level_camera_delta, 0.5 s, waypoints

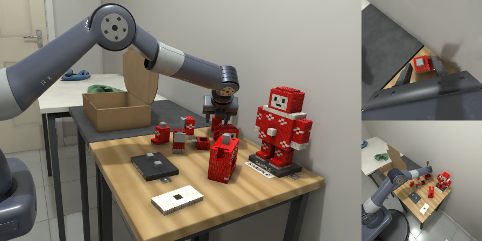R 146 278 901, 5 73 68, 100 -1 -6, 54. Base. Camera 321, 2 30 95, 100 -6 0

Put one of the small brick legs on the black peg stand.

R499501500501500500462 B500500500
